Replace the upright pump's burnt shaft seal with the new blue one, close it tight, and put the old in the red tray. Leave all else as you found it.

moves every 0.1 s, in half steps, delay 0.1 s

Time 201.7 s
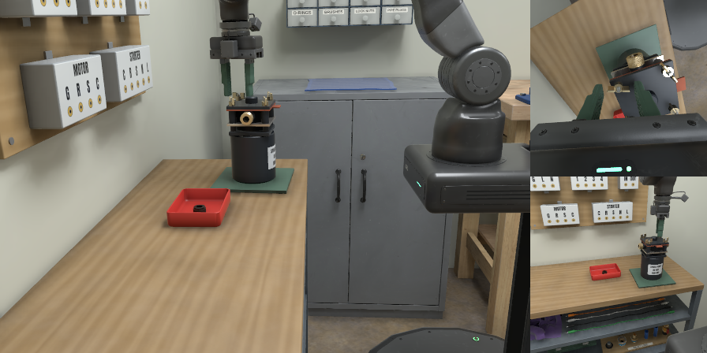C518 R484545548501600500591499459044e560437529

hold
hold
R502498501502500501460
R502498501502500501460
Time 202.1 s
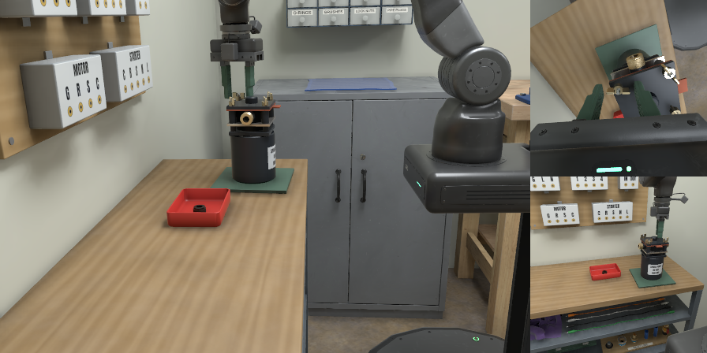C518 R484546548501600500591500459044e560437529

R503498499500500500460
R503500499500500500468
hold
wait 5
R503500499500538500500
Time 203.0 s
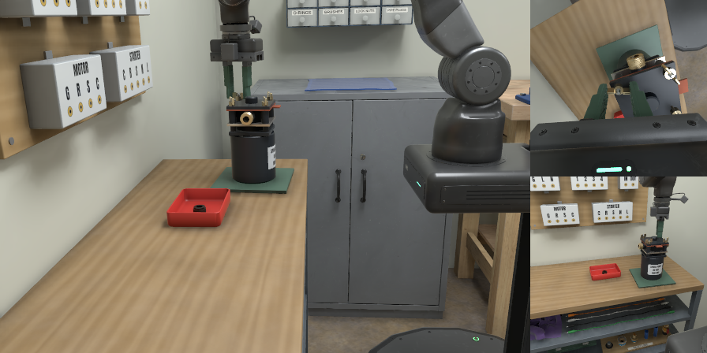C518 R484546548500600500591500459031e560437529

R503500499499574502500
R503500499499588502500
R503498499500586500500
R503498499500572500500
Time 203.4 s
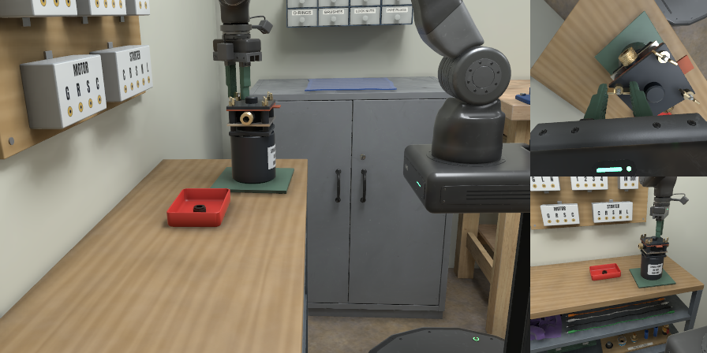C518 R484546548500600500560500420031e560437529

R501498498500558500500
R501498498500550500500
R503498499500544500500
R503498499500528500500
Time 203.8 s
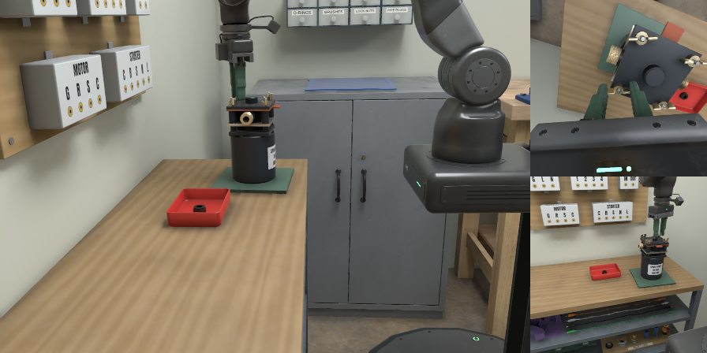C518 R484546548500600500522500402031e560437529

R503498499500512500500
hold
hold
R503498499499502502513
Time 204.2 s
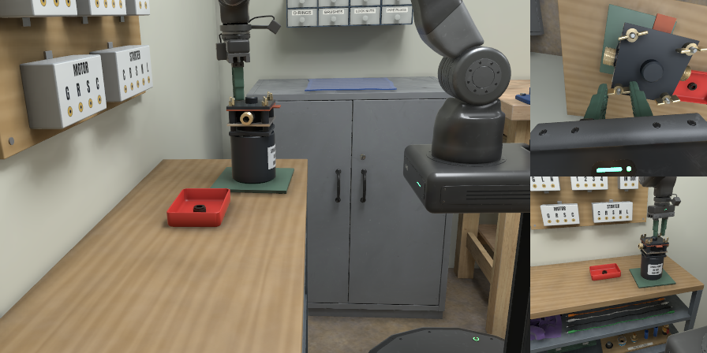C518 R484546548500600500514500401031e560437529

hold
R503498499500502500500
hold
hold
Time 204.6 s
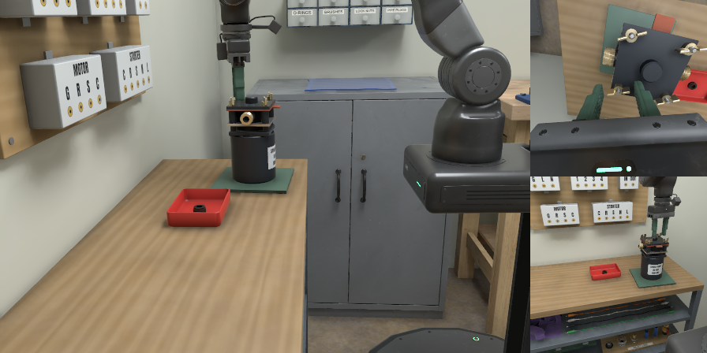C518 R484546547500600500513500401044e560437529

hold
R502494501
R502482501
R503464499500500500540
R502448496500500500540
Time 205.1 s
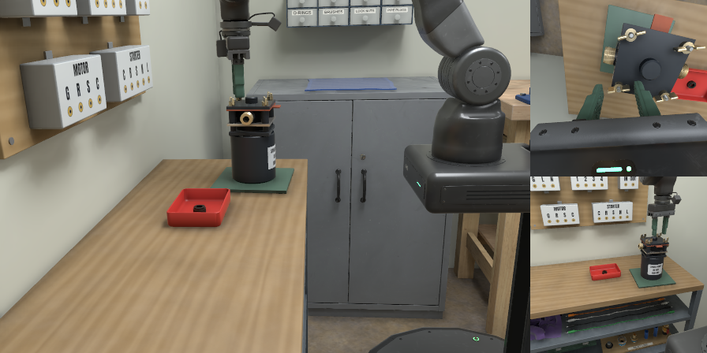C518 R484542547500600500513500401044e562436529

R506432487500500500540
R514422476500500500540
R519424465500500500540
R519436460500500500540
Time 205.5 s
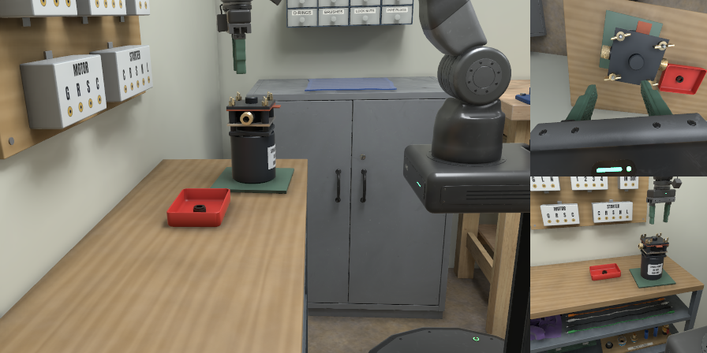C518 R487525542500600500513500401094e571432527

R517454464500500500526
R515470474
R510482485
hold
